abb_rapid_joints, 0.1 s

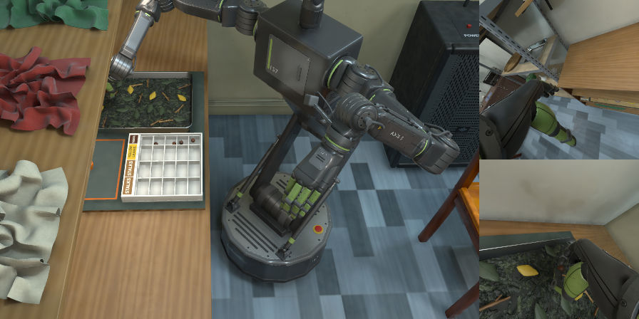R joints 93 67 -115 92 -125 87 -57, 454 -521 57, 0 -4 -100, 1 -100 4, 3, tips 18 33 106, 18 58 107, 7 44 68, -10 41 61, -22 40 55. L joints 111 71 -74 101 85 -93 29, 462 374 385, 0 0 -100, -100 0 0, 96, tips 15 12 123, 21 -106 124, 4 -106 125, -13 -107 122, -28 -104 102. Torso joints 444. Base. Camera 1019 697 1231, -47 -44 -77, -72 69 5
T_ROB_R: MoveAbsJ [93.2,66.9,-115.5,92.2,-125.1,86.6,-57.2], vmax, fine, tool0;
T_ROB_R: g_MoveTo 2.5;
T_ROB_R: Set_thumb [17.5,33.4,105.9];
T_ROB_R: Set_index [18.4,58.1,107.5];
T_ROB_R: Set_middle [6.6,43.7,68.1];
T_ROB_R: Set_ring [-10.3,41.0,61.2];
T_ROB_R: Set_little [-21.8,39.6,55.4];
T_ROB_L: MoveAbsJ [111.4,71.0,-73.5,100.7,85.4,-92.7,28.8], vmax, fine, tool0;
T_ROB_L: g_MoveTo 96.0;
T_ROB_L: Set_thumb [15.1,12.0,123.1];
T_ROB_L: Set_index [21.1,-105.7,124.2];
T_ROB_L: Set_middle [4.0,-106.2,125.3];
T_ROB_L: Set_ring [-12.5,-106.9,121.5];
T_ROB_L: Set_little [-28.1,-104.4,102.2];
Set_torso [443.6];
Set_base [0.0,0.0,0.0];

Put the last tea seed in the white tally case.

T_ROB_R: MoveAbsJ [93.5,66.1,-115.6,102.1,-130.1,87.2,-58.3], vmax, fine, tool0;
T_ROB_R: g_MoveTo 1.4;
T_ROB_R: Set_thumb [17.5,33.6,104.9];
T_ROB_R: Set_index [18.2,56.4,106.3];
T_ROB_R: Set_middle [6.5,43.6,68.8];
T_ROB_R: Set_ring [-10.5,41.3,61.1];
T_ROB_R: Set_little [-21.5,39.6,55.3];
T_ROB_L: MoveAbsJ [111.4,71.0,-73.5,100.6,85.4,-92.7,28.8], vmax, fine, tool0;
Set_base [0.0,0.2,0.0];
